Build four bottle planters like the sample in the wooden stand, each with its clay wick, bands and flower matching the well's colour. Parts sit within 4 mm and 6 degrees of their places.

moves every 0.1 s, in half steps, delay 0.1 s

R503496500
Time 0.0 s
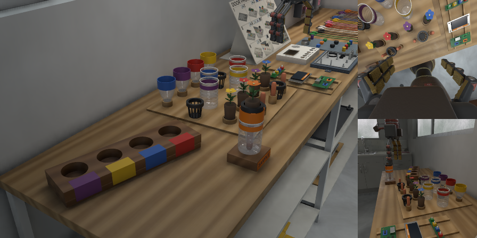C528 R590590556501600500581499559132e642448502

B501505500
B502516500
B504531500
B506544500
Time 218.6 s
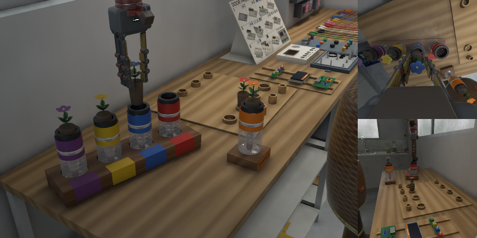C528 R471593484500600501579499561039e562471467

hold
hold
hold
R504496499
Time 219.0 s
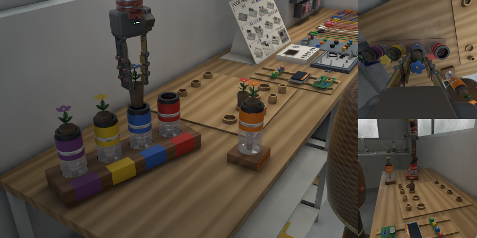C528 R471593484500600500579500561039e561471467

R506496500
hold
R506496500
hold
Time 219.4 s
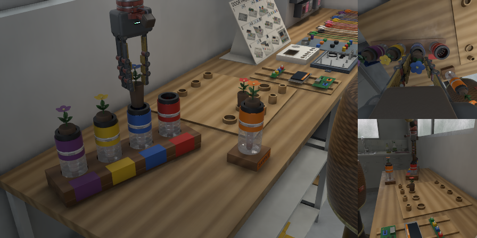C528 R471593484500600500579500561039e562471468

hold
R504506499
R506516498
R506524498
R504524499
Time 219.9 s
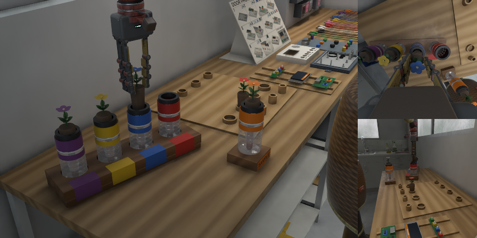C528 R472596484500600500579500561039e561472468

R503526500
R503526500
R503526500
R504524499
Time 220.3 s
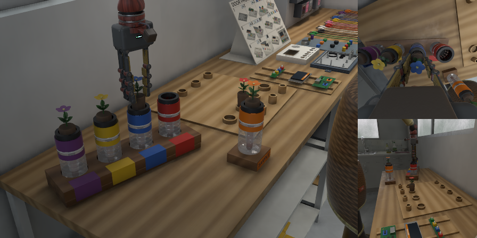C528 R471603484500600500579500561039e558475468

R504518499
R504512499500500500515
hold
R503498500
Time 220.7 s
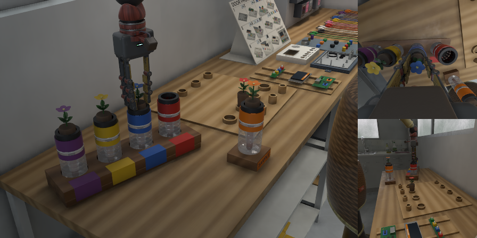C528 R472607484501600500579500561039e557477468

hold
hold
hold
hold
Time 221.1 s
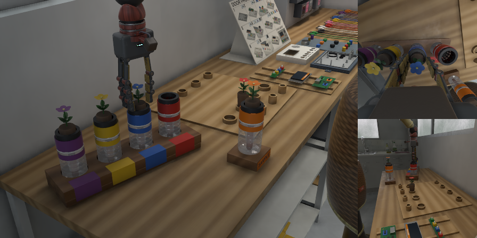C528 R472607484500600500579500561054e557477468

hold
R503494500
R503480500
R503464500
R504450499
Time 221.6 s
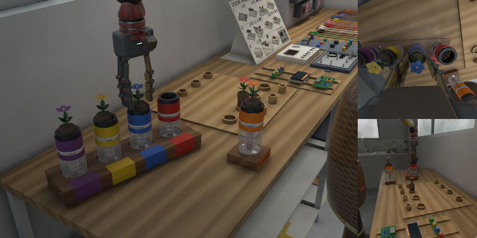C528 R471605484500600500579500561054e558476468

R504444499
R503442497
R503444500
R515450511
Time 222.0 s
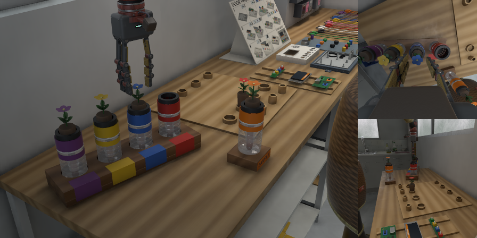C528 R472592484500600500579500561054e562470467

R531458523500498500504
R553472541500494500500
R572490557500490500500
R583506566500490500500
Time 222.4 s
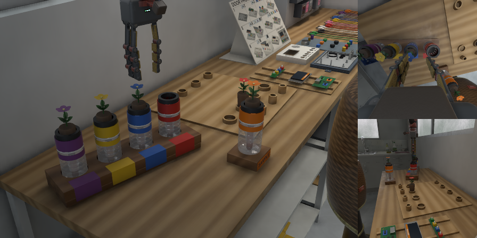C528 R479587490500600500577500563054e568466469

R585516569500490500500
R584520567500490500500
R584522567501490499500
R584522567501490499500
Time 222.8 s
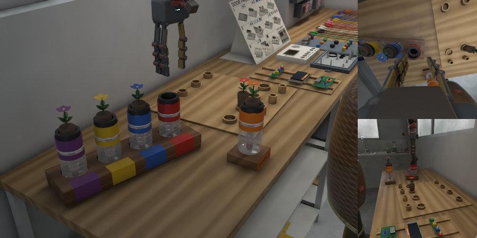C528 R498592506499600500572501570058e579460476

R585524566501490499500
R585522566501490499500
R584522567501490499500
R584522567501490499500
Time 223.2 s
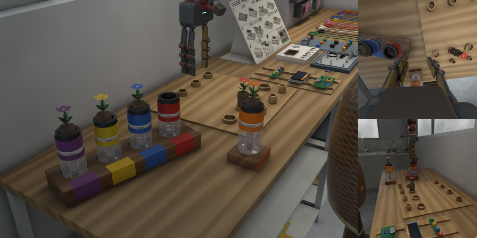C528 R514597518500600500567501574058e584459481

R584524567501490499500
R584522567503492500500
R584522567501492499500
R585524566501490499500
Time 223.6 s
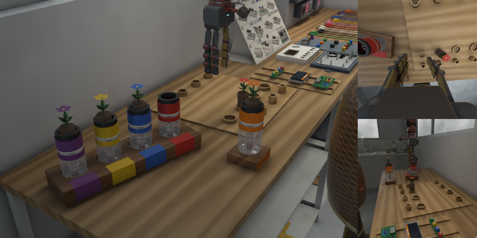C528 R533603534500600500561501579058e592459489

R583526566501490499500
R579526561501490499500
R570528555501492499500
R551526540503494500500
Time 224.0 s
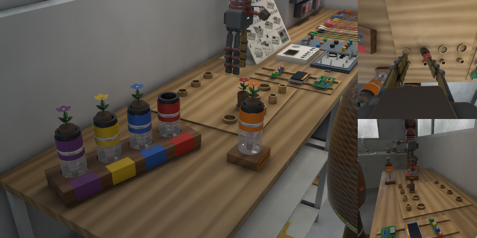C528 R547608546500600499556501583058e596460495

R533520525
R515508511
hold
hold
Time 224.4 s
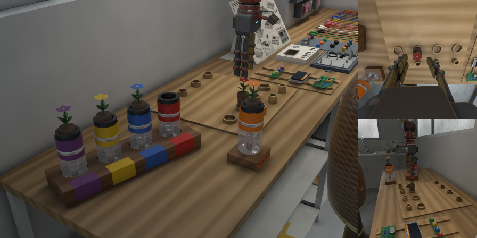C528 R553612551500600500554500584058e598462500

R501498499500500500500
hold
R503500500
R503512500
